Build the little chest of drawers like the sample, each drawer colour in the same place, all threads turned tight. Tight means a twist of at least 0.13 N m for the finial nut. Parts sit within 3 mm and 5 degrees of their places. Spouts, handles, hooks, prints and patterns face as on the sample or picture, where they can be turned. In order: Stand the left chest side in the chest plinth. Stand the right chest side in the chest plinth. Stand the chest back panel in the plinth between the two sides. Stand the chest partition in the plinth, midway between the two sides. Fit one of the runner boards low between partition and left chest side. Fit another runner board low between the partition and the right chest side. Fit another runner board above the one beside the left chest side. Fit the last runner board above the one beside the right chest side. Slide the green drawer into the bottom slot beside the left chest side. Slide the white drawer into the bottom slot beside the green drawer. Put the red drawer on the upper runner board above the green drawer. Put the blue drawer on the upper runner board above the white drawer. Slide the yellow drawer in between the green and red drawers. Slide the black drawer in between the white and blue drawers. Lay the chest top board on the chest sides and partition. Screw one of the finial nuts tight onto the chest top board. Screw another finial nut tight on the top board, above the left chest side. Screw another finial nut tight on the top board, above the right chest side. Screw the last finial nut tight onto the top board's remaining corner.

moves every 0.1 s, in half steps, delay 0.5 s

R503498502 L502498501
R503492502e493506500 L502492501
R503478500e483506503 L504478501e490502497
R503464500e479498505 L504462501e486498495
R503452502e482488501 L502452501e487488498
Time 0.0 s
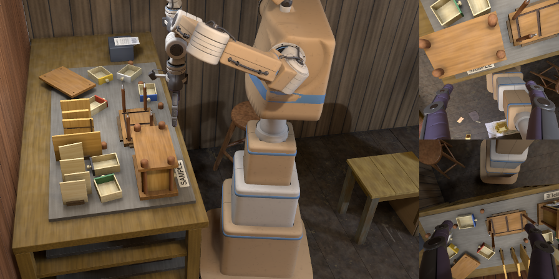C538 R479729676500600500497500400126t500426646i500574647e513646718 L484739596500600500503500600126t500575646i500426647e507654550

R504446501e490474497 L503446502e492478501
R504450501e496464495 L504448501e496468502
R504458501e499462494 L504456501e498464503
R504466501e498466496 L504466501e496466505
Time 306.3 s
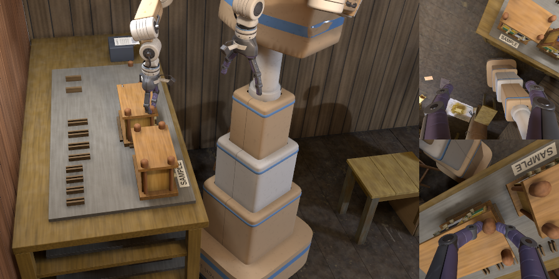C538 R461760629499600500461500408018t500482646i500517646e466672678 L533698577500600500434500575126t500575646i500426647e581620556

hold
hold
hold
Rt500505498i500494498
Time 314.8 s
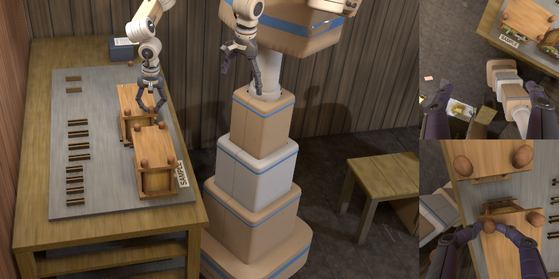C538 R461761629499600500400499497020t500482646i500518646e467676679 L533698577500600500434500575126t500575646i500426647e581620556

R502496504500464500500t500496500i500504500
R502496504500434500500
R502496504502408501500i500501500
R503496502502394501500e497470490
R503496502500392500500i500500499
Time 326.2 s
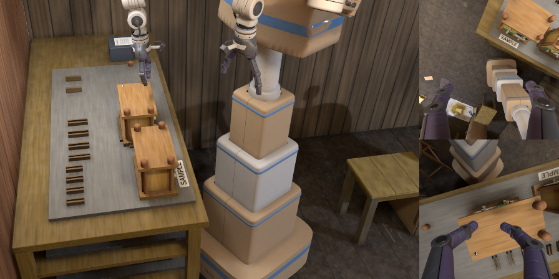C538 R454749664512599493493494400040t500472646i500528647e446658718 L533698577500600500434500575126t500575646i500426647e581620556

R490524577502472507500
R489548572502474507500
R490572574502472507500
R491584570503474510500
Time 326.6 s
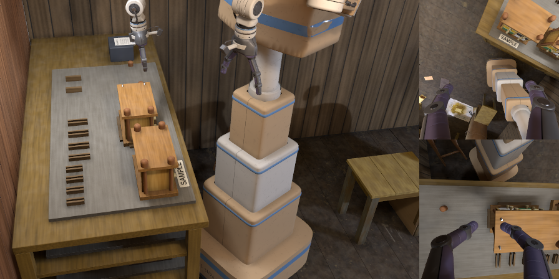C538 R450749688510599493522491403040t500472646i500528647e448655740 L533698577500600500434500575126t500575646i500426647e581620556

R491588566503476510500
R492590561504478508500
R494584552502480507500
R496562536501484506500
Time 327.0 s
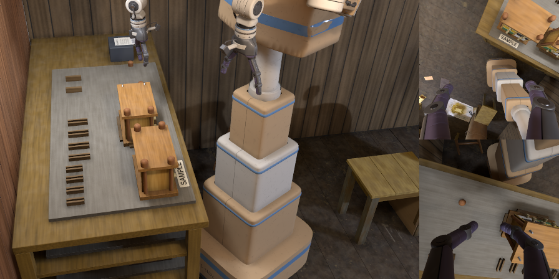C538 R446756706507600495543493410040t500472646i500528647e453656753 L533698577500600500434500575126t500575646i500426647e581620556

R498542526502490504500
R501518513
hold
hold
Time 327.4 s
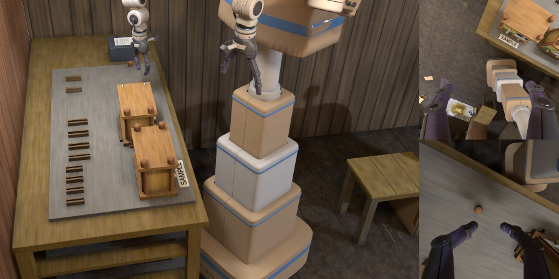C538 R444776721502600499560498420040t500472646i500528647e455663755 L533698577500600500434500575126t500575646i500426647e581620556

hold
hold
R502496497
R505496494
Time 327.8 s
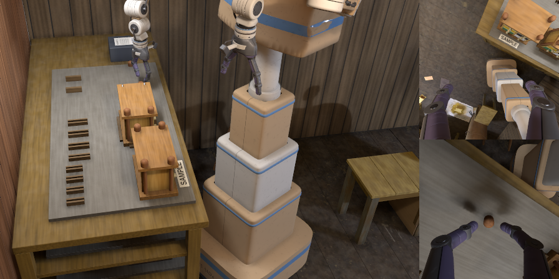C538 R442787727500600500566500425040t500472646i500528647e455668753 L533698577500600500434500575126t500575646i500426647e581620556

hold
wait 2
R498506499500498500500
R495516496500496500500
R497520498
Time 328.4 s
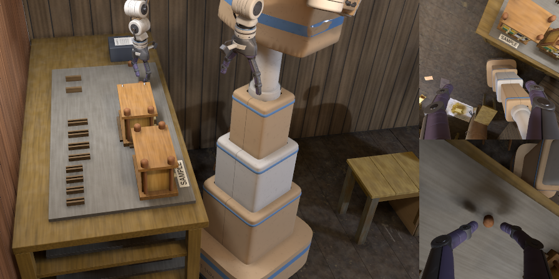C538 R443787726500600500566500425040t500472646i500528647e455668753 L533698577500600500434500575126t500575646i500426647e581620556

R500520500
R502520501
R503516500
R504508501
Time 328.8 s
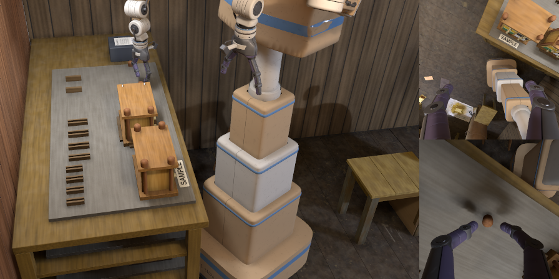C538 R442787726500600500566500425040t500472646i500528647e455669752 L533698577500600500434500575126t500575646i500426647e581620556

hold
hold
Rt500505500i500495500
hold
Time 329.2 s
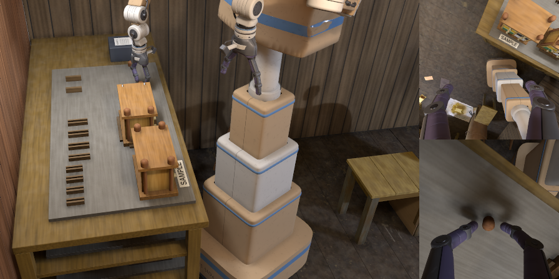C538 R441793726500600500567500426040t500472646i500528647e455673749 L533698577500600500434500575126t500575646i500426647e581620556

Rt500505500i500495500
Rt500505500i500495500
Rt500505500i500495500
Rt500505500i500495500
Rt500505500i500495500
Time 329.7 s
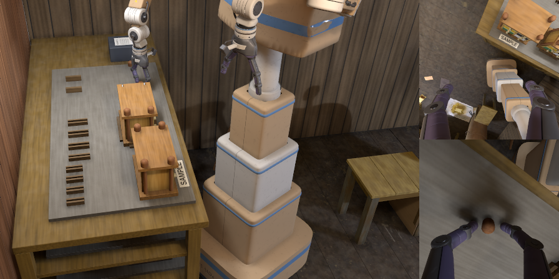C538 R442794726500600500567500426038t500472646i500527647e455674748 L533698577500600500434500575126t500575646i500426647e581620556

Rt500501500i500499500
Rt500505498i500492497
Rt500510496i500484494
R503494500t500513494i500480491
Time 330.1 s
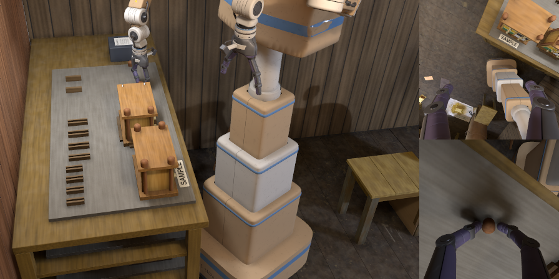C538 R442794726500600500567500426025t500479646i500521647e455674748 L533698577500600500434500575126t500575646i500426647e581620556

R503480500500498500500i500481492
R503464500500494500500t500513495i500481493e492474507
R503458500500480500500i500481493
R504456495500460500500
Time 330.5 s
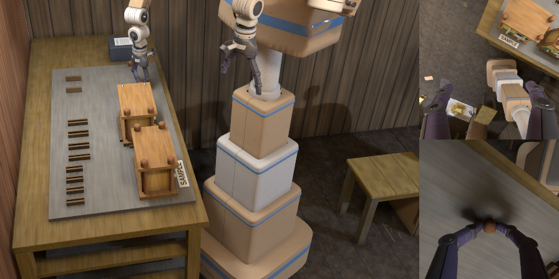C538 R442794726500600500567500426021t500482646i500519647e455674748 L533698577500600500434500575126t500575646i500426647e581620556

R505452486500438500500
R508446479500422500500
R510442473500412500500
R509440472502410501500
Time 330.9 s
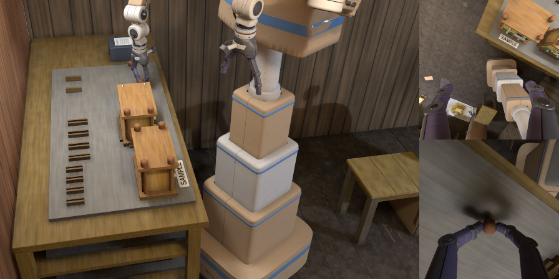C538 R442790726500600500569500427018t500483645i500518646e455671749 L533698577500600500434500575126t500575646i500426647e581620556

R508442469500412500500
R510442470501412498500e490470490
R510442470500412500500e489468487
R508442469500412500500e491470488
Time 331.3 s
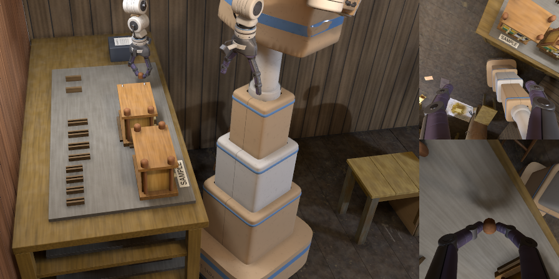C538 R442780723500600499593500462018t500483645i500518646e454664752 L533698577500600500434500575126t500575646i500426647e581620556

R509442472500412500500e494478491
R508442469500410500500e496486492
R509446467502412501500
R512452464503410500500
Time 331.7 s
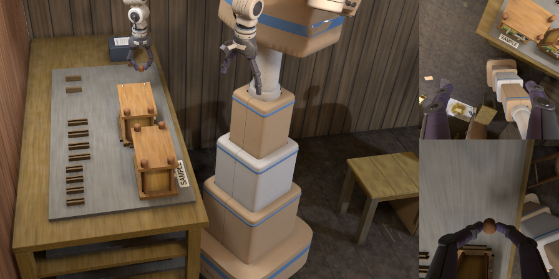C538 R443768717500600500596500529018t500483645i500518646e453657753 L533698577500600500434500575126t500575646i500426647e581620556

R513464452501408498500
R514478443500410500500
R515486439500412500500
R516488437500410500500
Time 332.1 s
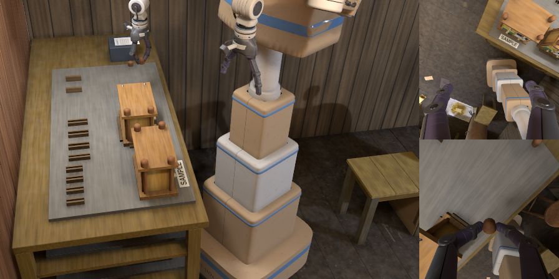C538 R444756710500600499556501583018t500483645i500518646e452652752 L533698577500600500434500575126t500575646i500426647e581620556

R516488437500410500500e485488429
R516488437500412500500
R515490439500412500500
R516494445498412499500
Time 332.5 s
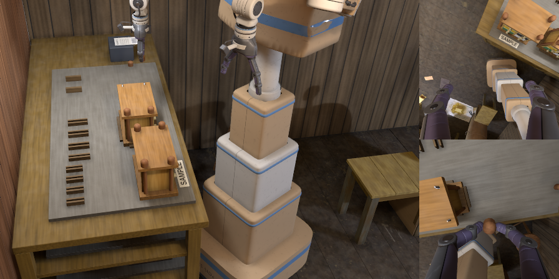C538 R446748700500600500492500600018t500483645i500518646e449649745 L533698577500600500434500575126t500575646i500426647e581620556

R511504461498424499500
R508516476499438502500
R504526491499460502500
R503530500500482500500
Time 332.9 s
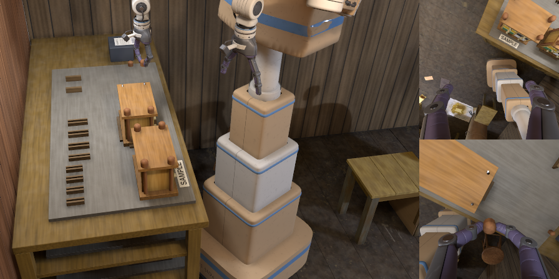C538 R449746686500600500431500573018t500483645i500518646e446647731 L533698577500600500434500575126t500575646i500426647e581619556

R502518501498494499500
hold
R502498501499500502500
hold
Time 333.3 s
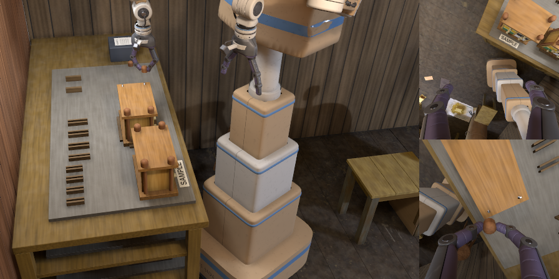C538 R451748677500600500403500523018t500483645i500518646e445647721 L533698577500600500434500575126t500575646i500426647e581619556

R504496501
hold
R503498500
R501502498502492501500
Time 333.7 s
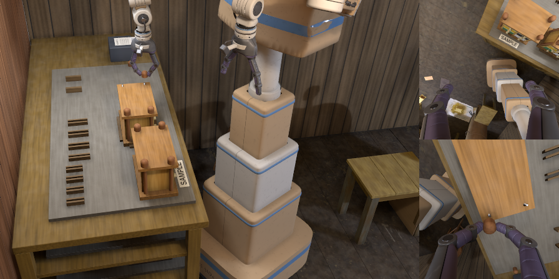C538 R451752677501600500401501515018t500483645i500518646e445650720 L533698577500600500434500575126t500575646i500426647e581619556

R502508497502484501500
R504510495500480500500
R504512495499480502500
R502514497500486503500
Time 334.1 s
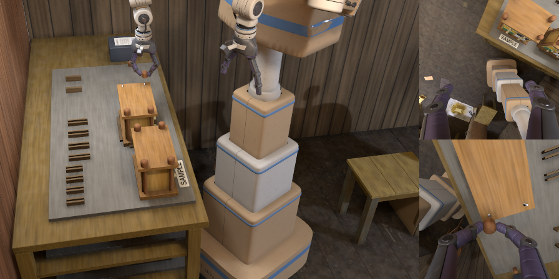C538 R451752677500600500401500515018t500483645i500518646e445650720 L533698577500600500434500575126t500575646i500426647e581620556

R501514498500492503500
R503512500
R504510501
R504508501
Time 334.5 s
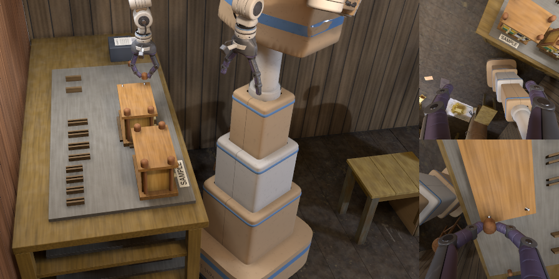C538 R451754676500600500400500505018t500483645i500518646e446651718 L533698577500600500434500575126t500575646i500426647e581620556

R503506500500504500500
R503504500500520500500
R503500500498540499500e500502500
R504498501498570499500
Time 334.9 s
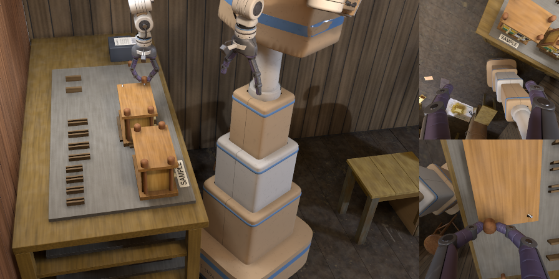C538 R451758675498600500400498498018t500483645i500518646e446653716 L533698577500600500434500575126t500575646i500426647e581619556

R503498500497598500500
R503498500499606502500
R503498500500610500500
R502498501498610499500
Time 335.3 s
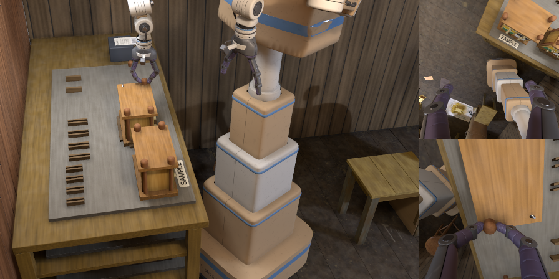C538 R451760675498600500400498504018t500484645i500518646e446654716 L533698577500600500434500575126t500575646i500426647e581619556

R502498501497608500500
R503498500499610502500
R503498500499610502500e502512497
R503498502497610500500
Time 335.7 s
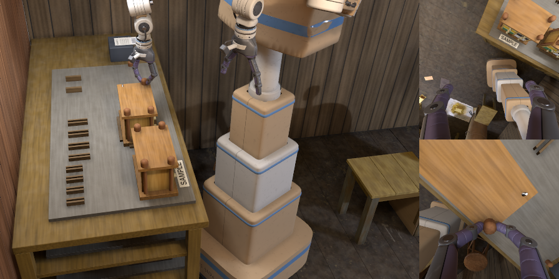C538 R451760675498600500423499563018t500484645i500518646e446657717 L533698577500600500434500575126t500575646i500426647e581620556

R503498502497612500500
R502498501498608499500
R502498501498608499500
R504498501499612502500
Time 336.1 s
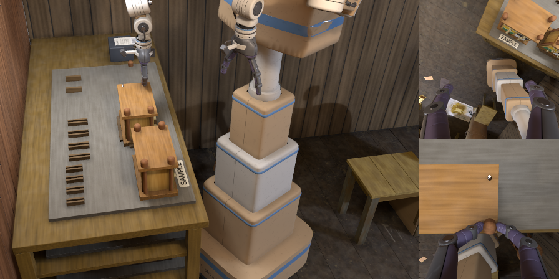C538 R451760675498600500495500600018t500484645i500518646e447660719 L533698577500600500434500575126t500575646i500426647e581620556

R504498501499610502500e502510497
R503498502497608500500
R503498502497608500500
R504498501498612499500
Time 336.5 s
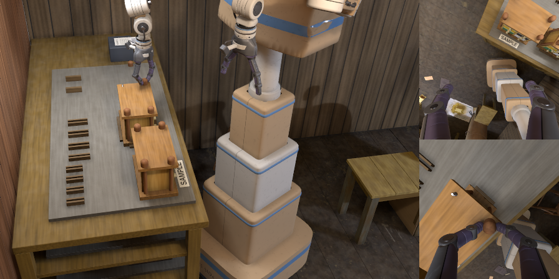C538 R450760675499600500569501572018t500483646i500518646e447663721 L533698577500600500434500575126t500575646i500426647e581620556

R504498501500610500500
R504498501500610500500e500502493
R504498501497608500500
R504498501497608500500e501502498
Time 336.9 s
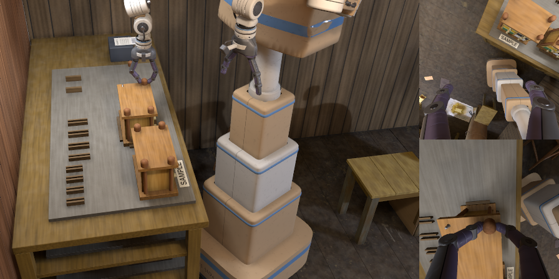C538 R451760675498600500600502498018t500483646i500518646e448666723 L533698577500600500434500575126t500575646i500426647e581620556

R504498501500612500500e500500493
R504498501500610500500e499496492
R504498501499610502500
R504498501497608500500e500498497
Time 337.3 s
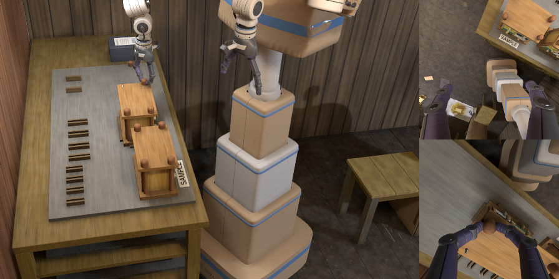C538 R451760675499600500565501424018t500483646i500518646e448668723 L533698577500600500434500575126t500575646i500426647e581620556

R504498501497610500500
R504498501498610499500
R503498500498600499500e502508497
R503498500500562500500
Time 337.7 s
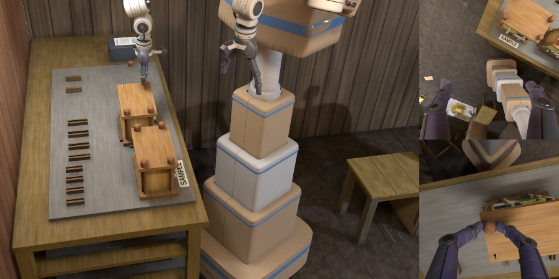C538 R451760675499600500489500401018t500483646i500518646e448668723 L533698577500600500434500575126t500575646i500426647e581620556

R504498501499524502500
hold
R504498501500500500500
Rt500509497i500485494
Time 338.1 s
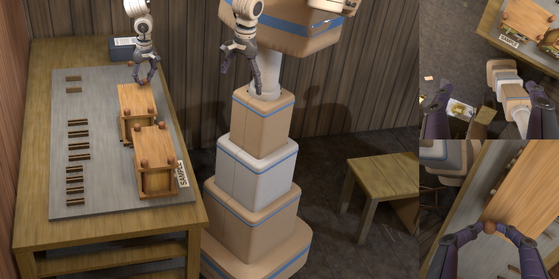C538 R451760675499600500419499441018t500483646i500518646e449669723 L533698577500600500434500575126t500575646i500426647e581620556

R504498501500496500500t500503499i500495498
R504498501500492500500t500499500i500501500
R502498501500482500500t500497500i500503500
R502498501502466501500t500496500i500503500
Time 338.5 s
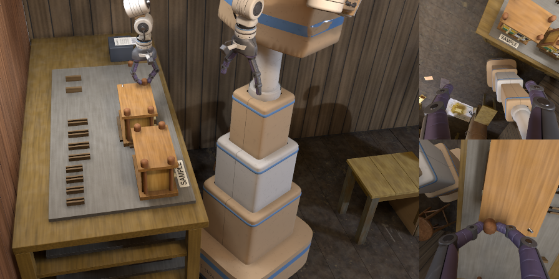C538 R451760675498600500406498466018t500484646i500518646e449669724 L533698577500600500434500575126t500575646i500426647e581620556

R503498500502434501500
R503496500501404498500t500498500
R503496500501392498500t500498500
R502496501502388501500e496484489
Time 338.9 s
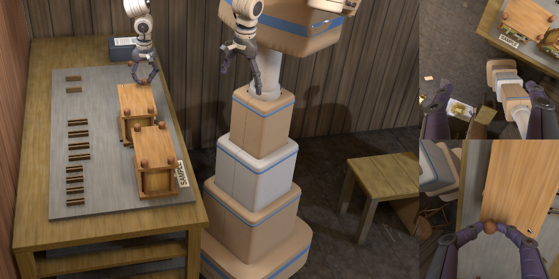C538 R451760675499600500407499463020t500483646i500520647e449669724 L533698577500600500434500575126t500575646i500426647e581620556

R503496500502388501500t500498500
R503496502502388501500
R503498502501392498500
R502496501503390500500e497484488
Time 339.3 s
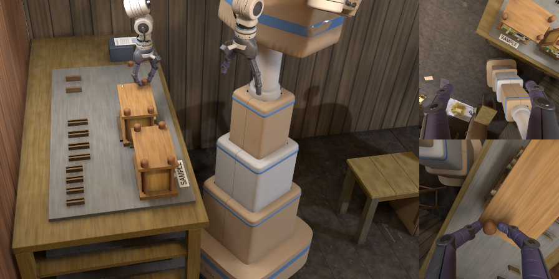C538 R451760675499600500433499426027t500479646i500523647e448668723 L533698577500600500434500575126t500575646i500426647e581620556

R503496500502388501500
R503496500502390501500
R503498500501390498500
R503496502503388500500e497482488
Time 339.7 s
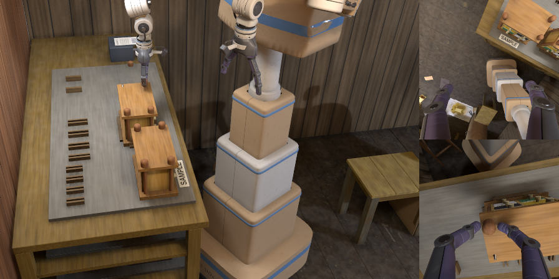C538 R451760675498600500510500401029t500477646i500523647e448665722 L533698577500600500434500575126t500575646i500426647e581620556

R503496502502388501500
R503496500502390501500
R503496500501392498500
R502498501501390498500e499486484
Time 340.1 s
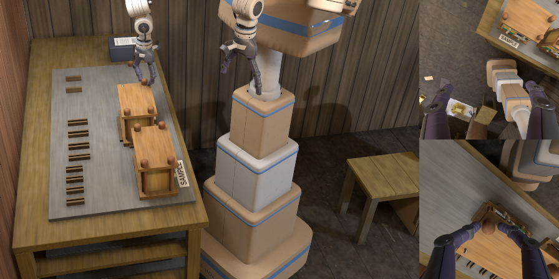C538 R451760675498600500580501440029t500477646i500523647e447662720 L533698577500600500434500575126t500575646i500426647e581620556

R502498501502390501500
R504496501502392501500
R503496500500392500500
R502496501500390500500
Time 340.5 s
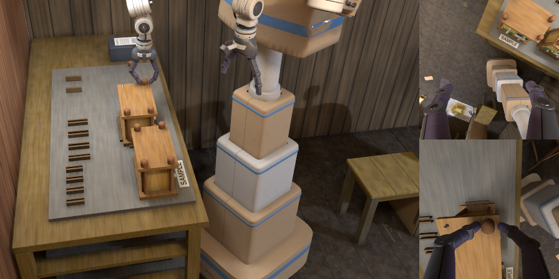C538 R451760675498600500598502519029t500477646i500523647e446659719 L533698577500600500434500575126t500575646i500426647e581620556

R502496501502388501500e500496493
R504498501502390501500
R503498502503390500500e501502496
R502496501503390500500
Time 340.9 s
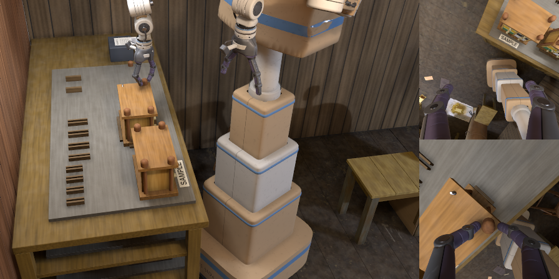C538 R451760675499600500552500585029t500477646i500523647e446656717 L533698577500600500434500575126t500575646i500426647e581620556

R502496501501390498500e500502500
R503496500500392500500
R503496502502388501500
R503496502502398501500
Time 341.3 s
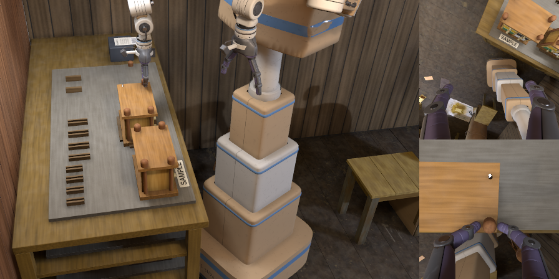C538 R451760675498600500472500596029t500477646i500523647e446654716 L533698577500600500434500575126t500575646i500426647e581620556

R503498500500436500500
R503498500500478500500
R502496501500496500500
R502496501
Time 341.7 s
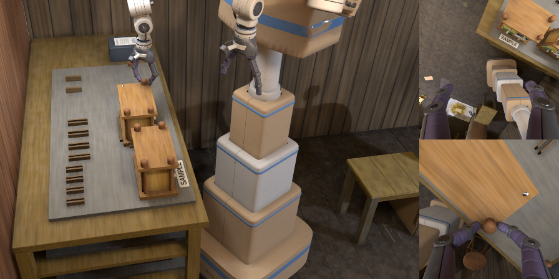C538 R451760675499600500411499545029t500477646i500523647e446654716 L533698577500600500434500575126t500575646i500426647e581620556

hold
hold
hold
R503498502
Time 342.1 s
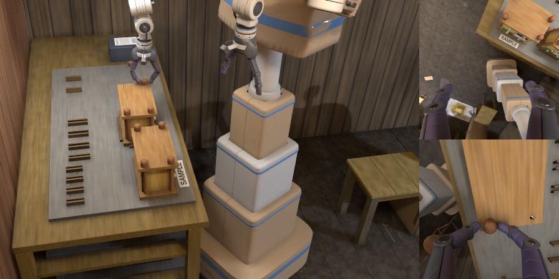C538 R451760675498600500400498497029t500477646i500523647e446652714 L533698577500600500434500575126t500575646i500426647e581620556

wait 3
R502498501t500504500i500495500
R500498500500502500500
R502496501500506500500t500504500i500495500
R502496501500516500500t500504500i500495500
R502496501500552500500t500504500i500499500
R504498501500592500500t500502499i500496498
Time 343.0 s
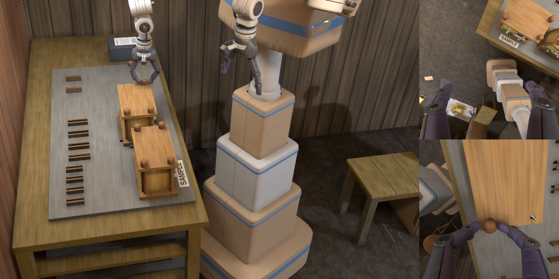C538 R451760675499600500400499497029t500477646i500523647e446652715 L533698577500600500434500575126t500575646i500426647e581620556

R504498501499612502500t500505498i500491497
R502498501497614500500t500508497i500486495
R502498501497614500500
R502496501499614502500t500509497
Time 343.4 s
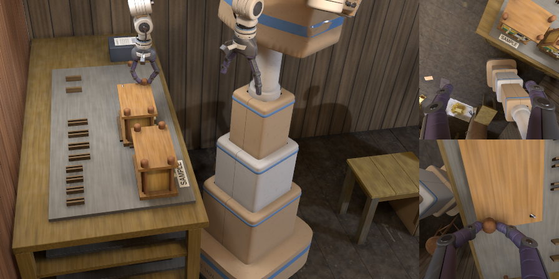C538 R451760675499600500400499503022t500481646i500519647e446652715 L533698577500600500434500575126t500575646i500426647e581620556

R502496501499616502500e502510501
R502496501498616499500
R502496501498614499500
R502498501499614502500
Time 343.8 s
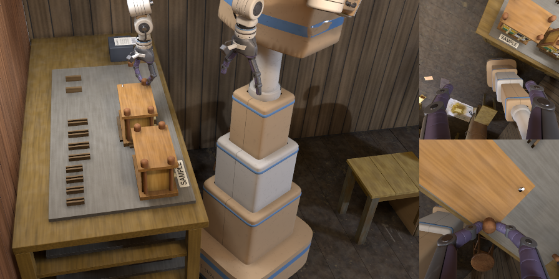C538 R451760675499600500430499572019t500482646i500517646e446656717 L533698577500600500434500575126t500575646i500426647e581620556

R503496502499618502500
R503496502499618502500
R503498502498614499500
R503496502498616499500e502508501
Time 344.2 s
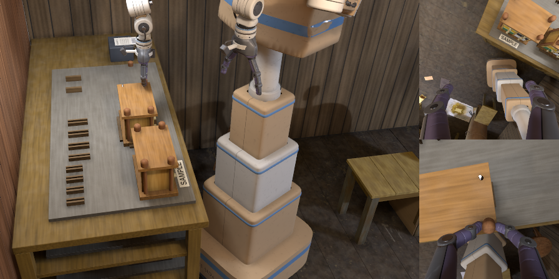C538 R451760675499600500510500599019t500481646i500517646e446659719 L533698577500600500434500575126t500575646i500426647e581620556

R503496502499616502500
R503498502499616502500
R503496502498616499500
R503496502498616499500
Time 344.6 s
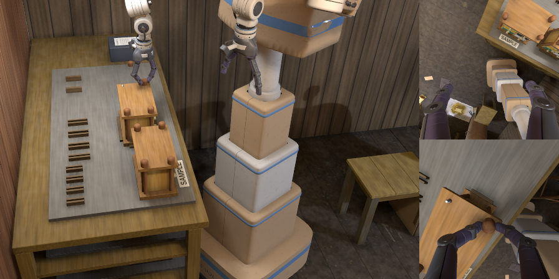C538 R451760675498600500582501557019t500481646i500517646e447663721 L533698577500600500434500575126t500575646i500426647e581620556

R503498502500614500500
R505498504499614502500e502508497
R505496504497614500500e499496494
R506496502498614499500
